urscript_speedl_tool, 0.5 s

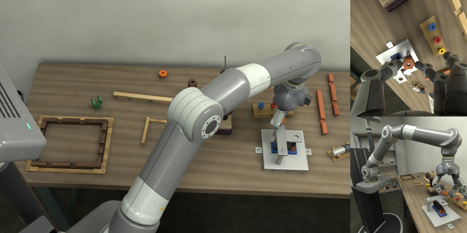R 337 1158 803, 0 100 0, 55 -1 83, 31, tips 0 -28 176, 30 94 176, 0 26 178, -30 95 176. Base. Camera 1282, -1 82 57, 100 1 0

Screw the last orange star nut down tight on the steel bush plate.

speedl(in_tool([0.030, 0.006, -0.058, 0.01, 0.00, -0.10]), a=5)
rq_move(165)
set_thumb([0.000, -0.022, 0.000])
set_index([0.000, 0.049, -0.028])
set_middle([0.000, 0.024, 0.000])
set_ring([0.000, 0.046, -0.027])
set_base([0.000, 0.000, 0.000])
